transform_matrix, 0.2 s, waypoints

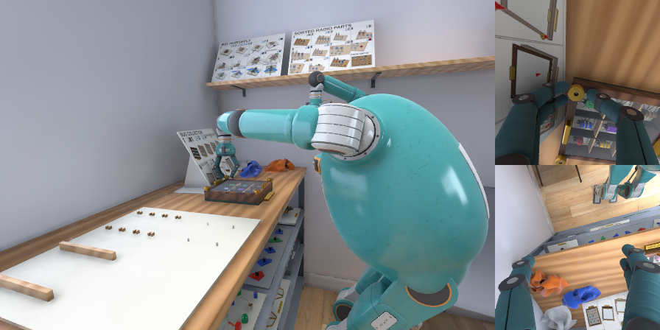R 291 -358 245, 0 0 -100, 0 100 0, 126, tips 0 -75 146, 12 74 147, -12 74 147. L 607 -62 63, 0 -1 -100, -94 -34 0, 27, tips 0 23 145, 12 -21 146, -12 -22 147. Base. Camera -43 822 299, 51 -84 -17, -86 -52 -3
right matrix: -1.000 0.002 0.000 0.291 0.002 1.000 0.001 -0.358 0.000 0.001 -1.000 0.245; gripper: 0.126; thumb: 0.000 -0.075 0.146; index: 0.012 0.074 0.147; middle: -0.012 0.074 0.147
left matrix: 0.342 -0.940 0.004 0.607 -0.940 -0.342 -0.007 -0.062 0.008 -0.002 -1.000 0.063; gripper: 0.027; thumb: 0.000 0.023 0.145; index: 0.012 -0.021 0.146; middle: -0.012 -0.022 0.147
base: 0.000 0.000 0.000

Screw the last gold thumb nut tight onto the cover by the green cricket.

left matrix: 0.726 -0.688 0.003 0.607 -0.688 -0.726 -0.008 -0.062 0.008 0.004 -1.000 0.063; gripper: 0.028
